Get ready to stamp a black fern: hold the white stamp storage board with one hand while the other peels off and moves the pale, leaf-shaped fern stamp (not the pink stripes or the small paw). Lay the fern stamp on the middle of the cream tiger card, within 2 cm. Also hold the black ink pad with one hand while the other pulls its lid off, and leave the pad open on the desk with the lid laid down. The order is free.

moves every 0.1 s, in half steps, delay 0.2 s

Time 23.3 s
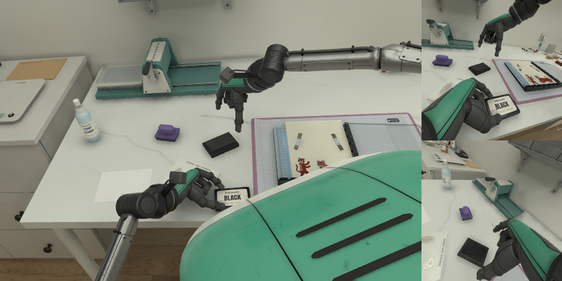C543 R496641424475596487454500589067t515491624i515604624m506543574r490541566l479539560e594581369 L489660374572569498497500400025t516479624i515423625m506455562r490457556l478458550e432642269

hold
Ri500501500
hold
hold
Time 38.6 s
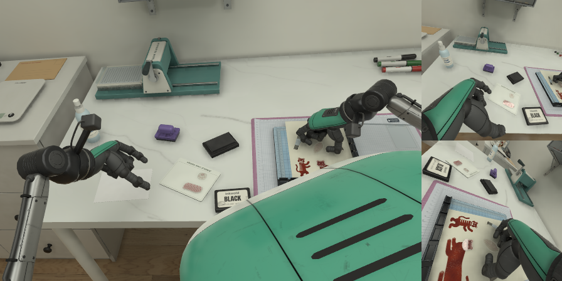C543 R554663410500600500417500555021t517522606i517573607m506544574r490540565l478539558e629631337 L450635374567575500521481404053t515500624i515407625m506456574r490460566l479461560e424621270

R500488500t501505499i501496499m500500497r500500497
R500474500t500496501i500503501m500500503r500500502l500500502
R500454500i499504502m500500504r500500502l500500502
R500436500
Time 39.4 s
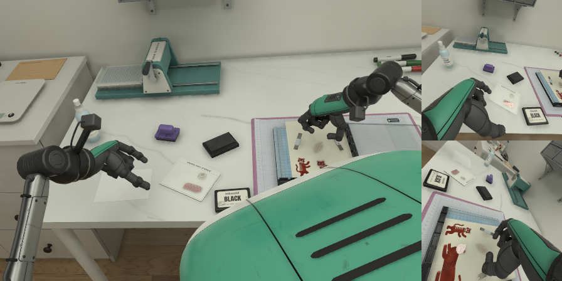C543 R554648410500600500417500555019t517523606i517571608m506543574r490540565l479540559e628627341 L450634374567575500521481404053t515500624i515407625m506456574r490460566l479461560e424621270

hold
hold
hold
hold
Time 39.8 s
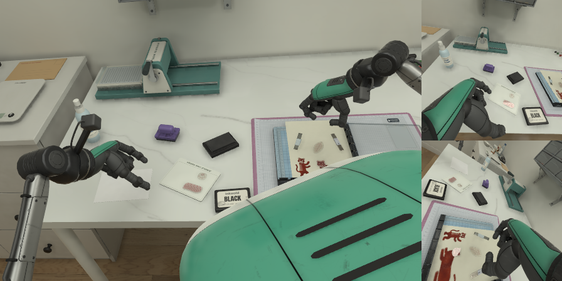C543 R554641410500600500417500556019t517523606i517571608m506543574r490540566l479539559e627625343 L450635374567575500521481404053t515500624i515407625m506456574r490460566l479461560e424621270

hold
hold
hold
hold
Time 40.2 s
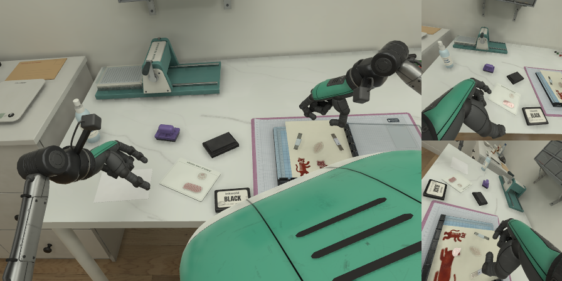C543 R554641410500600500417500556019t517523606i517571608m506543574r490540566l479539559e627625343 L450635374567575500521481404053t515500624i515407625m506456574r490460566l479461560e424621270

hold
hold
hold
hold
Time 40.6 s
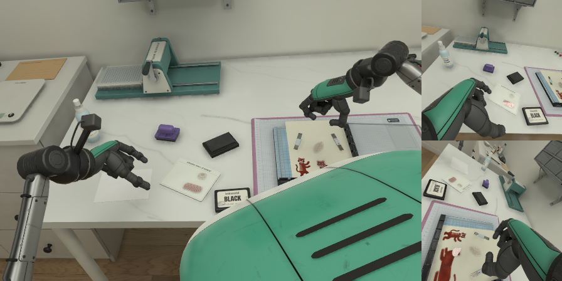C543 R554641410500600500417500556019t517523606i517571608m506543574r490540566l479539559e627625343 L450635374567575500521481404053t515500624i515407625m506456574r490460566l479461560e424621270

done
